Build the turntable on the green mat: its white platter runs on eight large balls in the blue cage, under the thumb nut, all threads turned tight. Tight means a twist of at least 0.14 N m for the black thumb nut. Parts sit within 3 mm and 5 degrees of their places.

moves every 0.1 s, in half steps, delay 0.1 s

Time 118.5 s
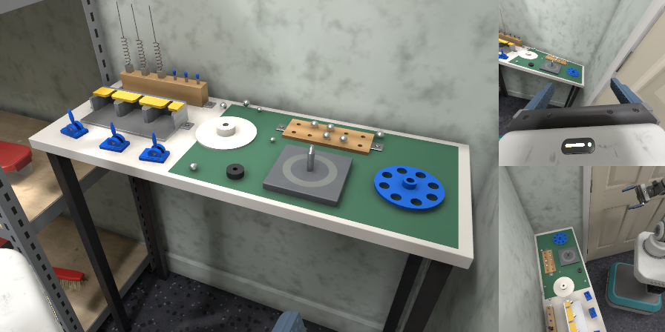C537 R518541272544521588584457468110e459448253

hold
R500500503
R503502507499498498500
R509510524493494495500
R517522543488488489500
R522530559483482485500
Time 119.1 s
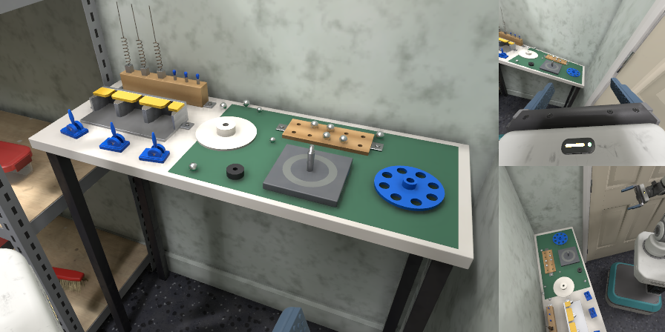C537 R519542275542522588584454472110e462449254

R526534567479478481500
R527534568477476478500
R524534565475476479500
R523532561477476480500
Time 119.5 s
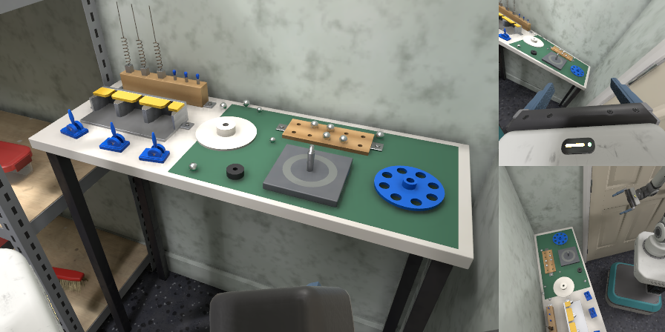C537 R524549289531530590579440492110e468450257

R521532558475474479500
R521530555477474478500
R521528552477476478489
R520528551478476479500
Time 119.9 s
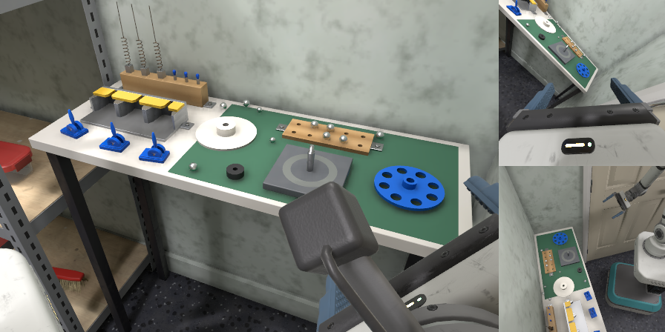C537 R528556301520541589569429517110e474451263

R520528551475476479481
R519528549475476479500
R520526548477476478487
R521526545478476479500
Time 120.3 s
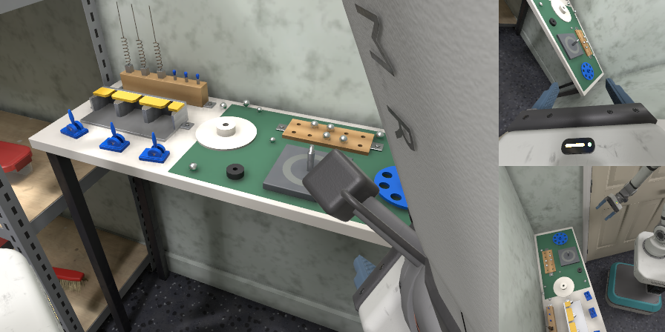C537 R532562312512553584552425540087e477452269

R521528545477476480491
R519528546475476479500
R519526546477476478491
R521524545477476478500
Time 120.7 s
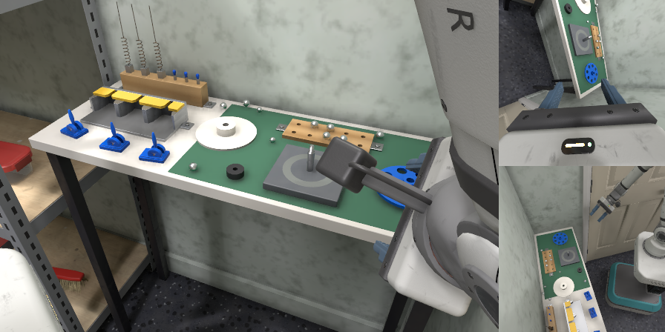C537 R537568323507566575530427562065e480453275

R521526542478476479492
R521526542478476479500
R522526544477476478491
R522526546475476479500
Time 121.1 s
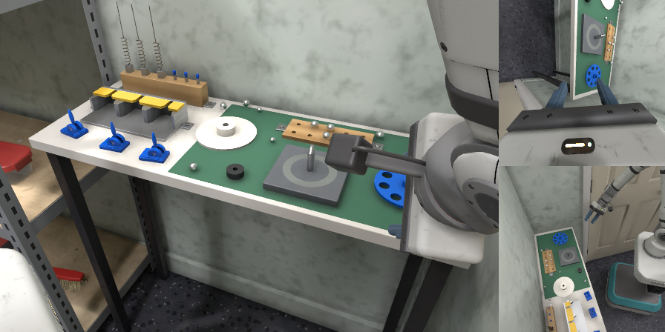C537 R541573330506575566510434574053e483455282

R522526546475474479492
R524526545478474479500
R524526545478476479500
R525526547477476478500
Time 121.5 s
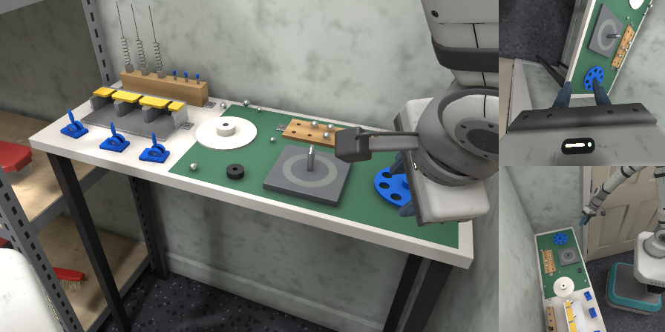C537 R545578340507584554486447584040e486457290

R526526548477476478500
R527526550477476478500
R527528553477476478500
R530528556477476478500
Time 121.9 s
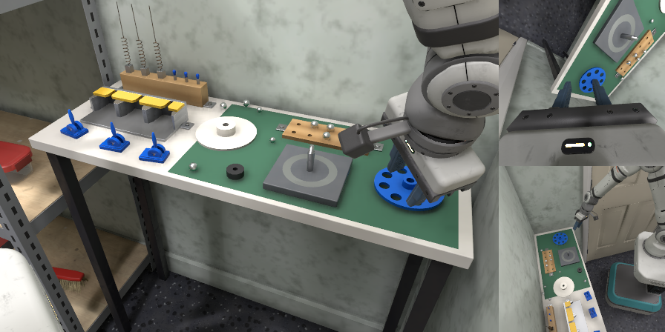C537 R551584350513590541464466587040e489462299

R532528559477476480500
R532528559477476480500
R530530560479478481500
R528526554483480483500
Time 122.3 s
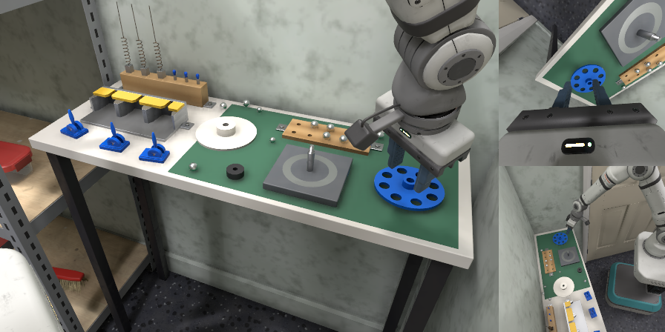C537 R557591364521594527445488582040e493468310

R524522545486484486500
R518516532490490490500
R510510522495494494500
R507506512497496497500
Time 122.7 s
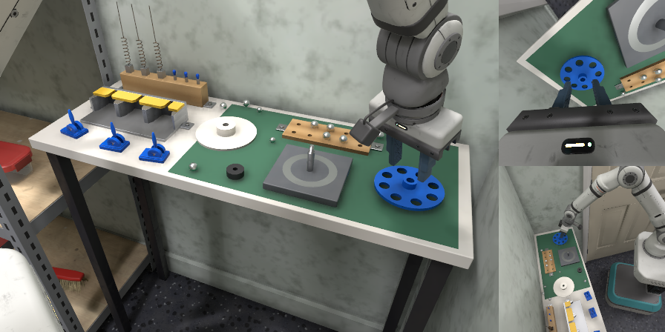C537 R561594371526594522438498578040e495474317

R502502506
hold
hold
hold
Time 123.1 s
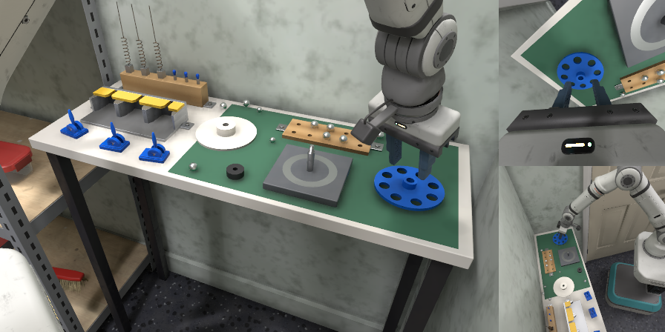C537 R561595372526594522437500577040e495474317

R504510502499500498491
R508522504
R513538507
R516544507
R511536507
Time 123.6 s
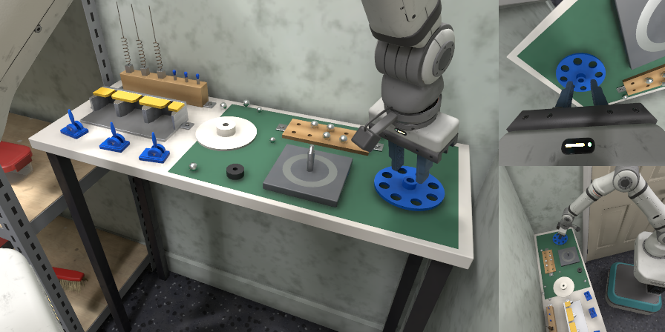C537 R563600373527594521437501577031e498479320

R505518503
R501504502
hold
hold
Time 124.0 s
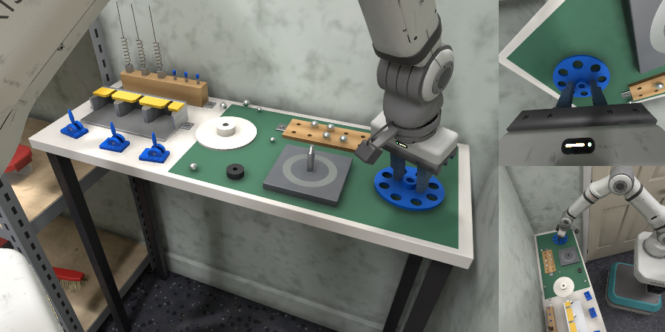C537 R565604374527594521437501577031e500481321

R499500498500500500478
hold
hold
hold
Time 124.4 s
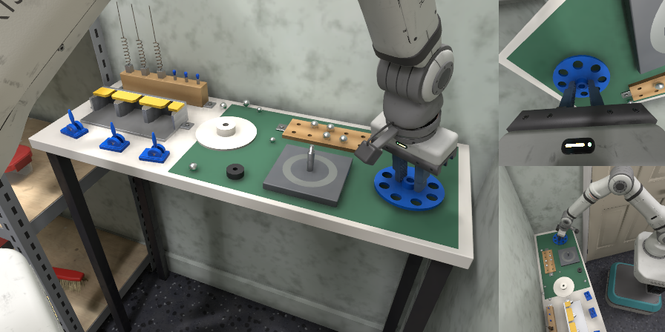C537 R564604374527594521437500577021e500481321

hold
hold
R498494501
R497484503
R481462505500494500500
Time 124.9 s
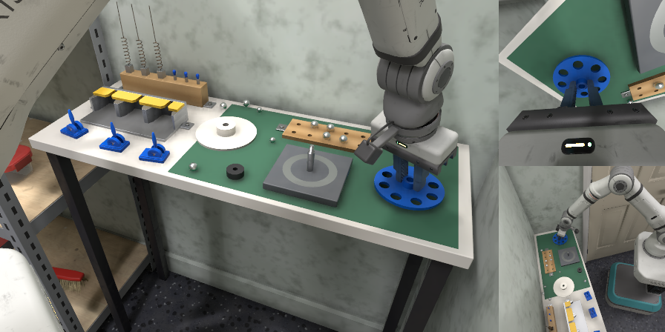C537 R564603374527594521437501577021e499480321

R462444510500488500500
R434438517500478500500
R412442525500470500500
R396452527500464500500
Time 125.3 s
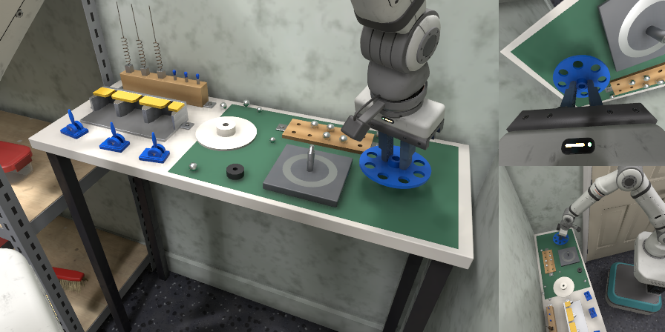C537 R552591377524594525426501568021e490471318

R390458529500464500500
R395468528498468501500
R405476528498474501500
R428490519500482500500
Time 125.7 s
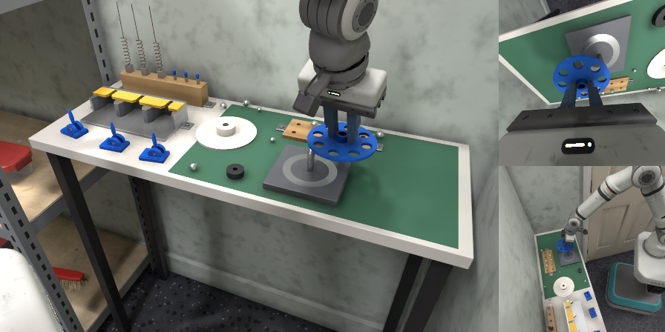C537 R531585383518594529413502550021e478463317

R453502512501490502500
R477508506
R493508503
R498506501500498500500
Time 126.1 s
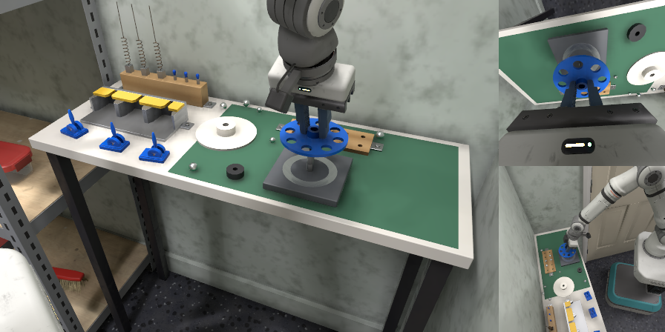C537 R525585385516594530411501546021e475462317

R500504500
R502504499
hold
R499502498
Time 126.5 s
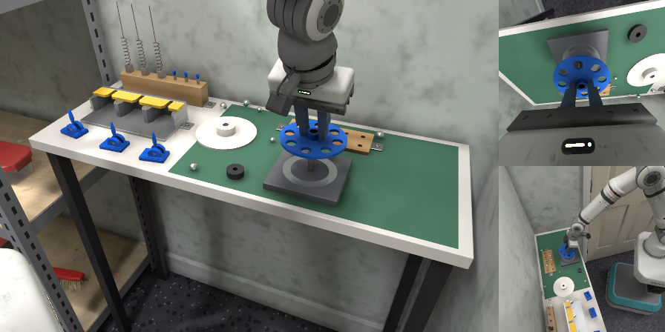C537 R525586384516594530411501545021e476463318

hold
hold
R500500500
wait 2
R500502500
R500504500
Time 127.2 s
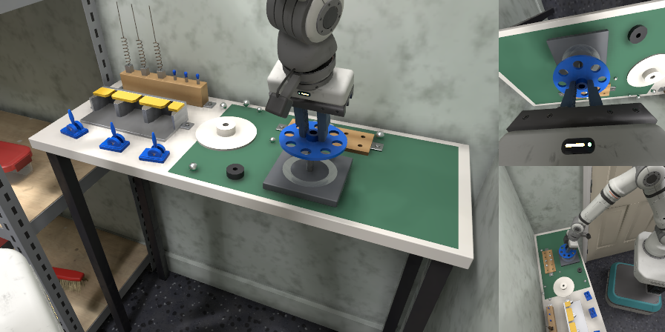C537 R524587384516594530411501545021e476463318

R499512498
R499520498
R500524500
R500524500
